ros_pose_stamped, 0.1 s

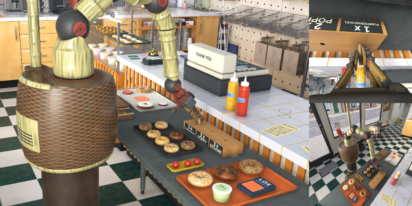R 727 -103 923, 67 -11 -73, 16 99 0, 11. Base. Camera -839 -1325 1674, 67 67 -33, 71 -70 4
pose: {position: {x: 0.7273, y: -0.1031, z: 0.9234}, orientation: {x: 0.076, y: 0.928, z: -0.032, w: 0.363}}
gripper: {position: 0.0115}
base: {forward: 0.0000, left: 0.0000, turn_left: 0.000}

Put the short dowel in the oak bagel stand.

pose: {position: {x: 0.7233, y: -0.1026, z: 0.9134}, orientation: {x: 0.077, y: 0.932, z: -0.031, w: 0.353}}
gripper: {position: 0.0003}
base: {forward: 0.0000, left: -0.0001, turn_left: 0.000}
